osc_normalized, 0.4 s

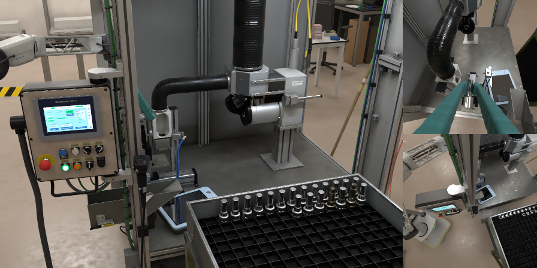R 364 1054 975, 24 37 -90, 70 -70 -10, 23. Camera 1518 -487 1767, -44 79 -43, 87 48 0

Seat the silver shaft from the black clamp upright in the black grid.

[-0.008, -0.003, 0.001, 0.000, 0.000, 0.000, 1.00]
